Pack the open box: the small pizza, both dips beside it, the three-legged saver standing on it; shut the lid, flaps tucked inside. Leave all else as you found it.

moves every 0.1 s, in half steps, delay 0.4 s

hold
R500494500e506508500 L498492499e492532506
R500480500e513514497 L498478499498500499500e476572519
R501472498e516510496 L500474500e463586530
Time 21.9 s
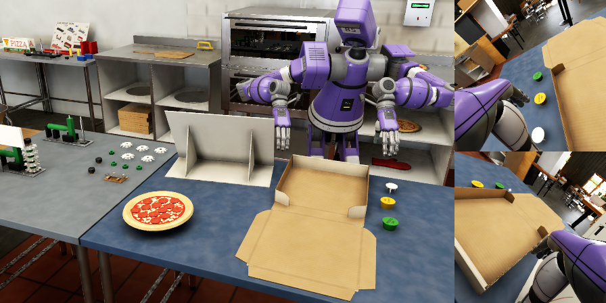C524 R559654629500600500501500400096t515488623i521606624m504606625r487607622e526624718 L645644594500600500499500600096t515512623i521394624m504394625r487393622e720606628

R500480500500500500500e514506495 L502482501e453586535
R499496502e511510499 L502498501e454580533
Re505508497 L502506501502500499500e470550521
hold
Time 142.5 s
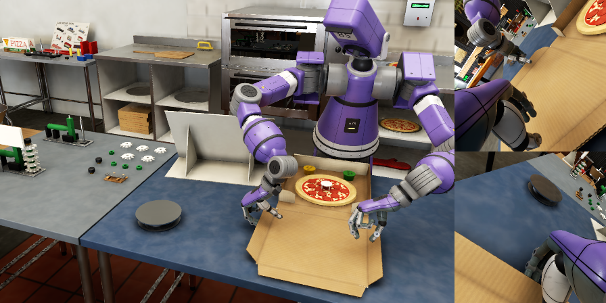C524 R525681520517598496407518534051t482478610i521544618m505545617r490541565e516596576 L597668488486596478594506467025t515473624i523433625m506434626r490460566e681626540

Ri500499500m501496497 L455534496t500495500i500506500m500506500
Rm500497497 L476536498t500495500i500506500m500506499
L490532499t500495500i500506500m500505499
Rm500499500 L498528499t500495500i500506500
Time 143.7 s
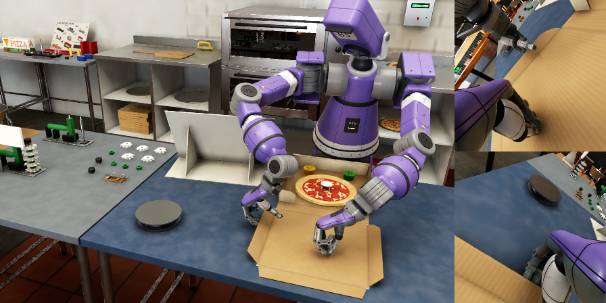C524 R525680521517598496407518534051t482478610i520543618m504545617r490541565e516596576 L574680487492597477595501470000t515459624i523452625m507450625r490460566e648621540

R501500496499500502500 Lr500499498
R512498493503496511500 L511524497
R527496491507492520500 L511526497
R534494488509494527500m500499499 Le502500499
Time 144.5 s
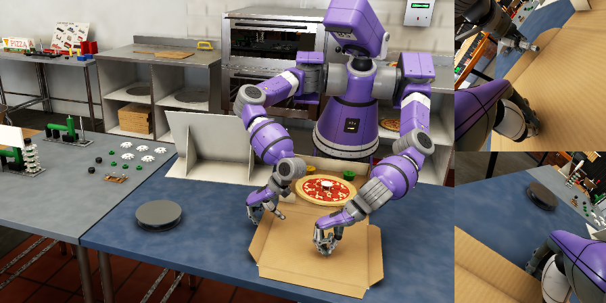C524 R528680520507600499405507531053t482478610i520545619m505546617r490541565e519596573 L573680487492597477595501469000t515460625i523453624m507450625r490458560e648621540

R537486485502500509500i499490493m502489491 Lt506464480i496511494m498515491
R537490485499500498500i500489493m500488490 L506524502t507462476i495511493m498517488r500499498
R537494485497500489500i500489493m499489490 Lt508463477i496511493r500499498
R528496487497500489500i498489493 Li497511493r500499498
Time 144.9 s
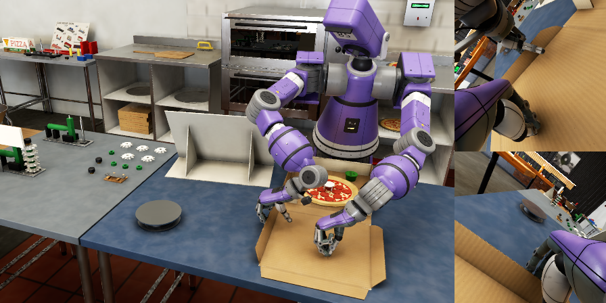C524 R533677519485599507406483529053t482478610i520545619m504546617r490541565e530597564 L574680486493597477595500470000t514458624i524456623m506452624r490458560e648620540

Ri499492495m500494494 L503522503m498518488
Ri499497499m500499500
Ri500502502m500506506
Ri500506503m499512509
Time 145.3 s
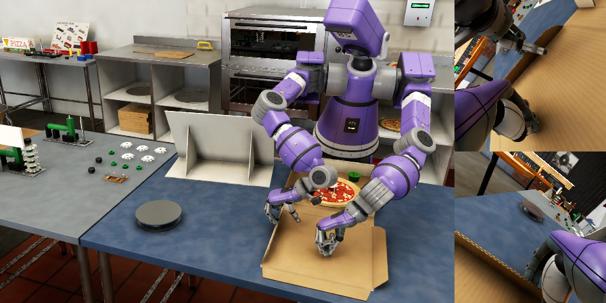C524 R539676516487599506406486530047t482478610i520540615m505541613r490541565e534597561 L574681486493597477595499470000t513456623i522458622m506451624r490457557e648620540

R510508494499500496500i500508504m498513509
R517514492498500491500i499507503m500503502
R521518491497502487500i499502501m501496498
R521522491496502484500i500493497m501491494
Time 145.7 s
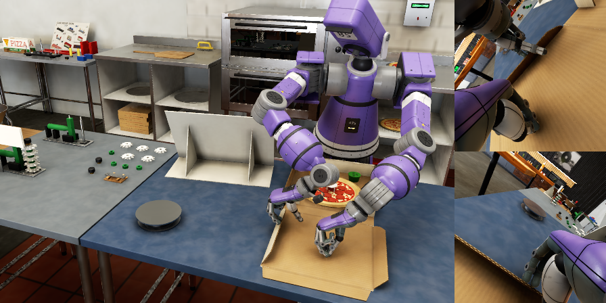C524 R540675516488599505405487530049t482478610i520541617m505542614r490541565e534597561 L574681486493597476595499470000t513455623i521458622m506451624r490457556e648620540

R519524492495500480500i500487494m501486491
R517526492492500475500i500486492m501486490
R515528491491500473500i498485491m500495496
R511530497492500475500i498487491m500503503
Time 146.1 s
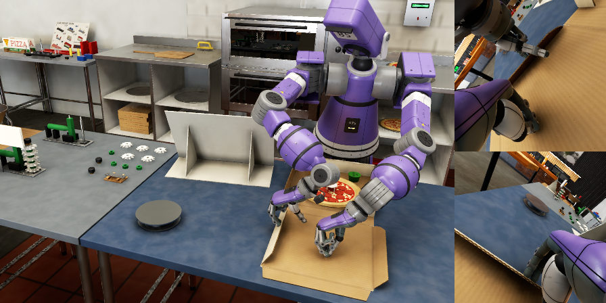C524 R543677515495600504405494531058t482478610i519550621m504551620r490541565e534597561 L574681486493597476595499470000t513455623i521458622m506451624r490457556e648620540

R505522497494500482500i500498499m500506505
Ri501506505m501513510
Ri501510507m501514510
Ri501508505m499514510
